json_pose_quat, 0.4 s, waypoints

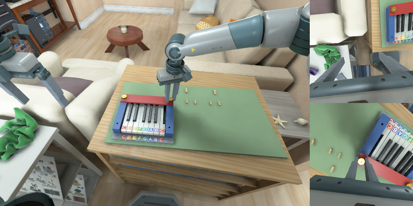R 580 -26 85, 0 0 -100, -36 93 0, 23. L 395 400 236, 0 0 -100, 0 -100 0, 128. Base. Camera 131 9 587, 64 6 -77, 9 -100 0
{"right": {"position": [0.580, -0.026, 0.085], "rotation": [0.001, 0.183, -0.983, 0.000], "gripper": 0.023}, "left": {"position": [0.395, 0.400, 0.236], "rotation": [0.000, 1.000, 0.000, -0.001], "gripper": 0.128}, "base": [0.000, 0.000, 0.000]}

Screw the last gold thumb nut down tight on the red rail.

{"right": {"position": [0.581, -0.025, 0.084], "rotation": [-0.003, -0.377, -0.926, 0.000], "gripper": 0.000}, "left": {"position": [0.395, 0.399, 0.237]}}
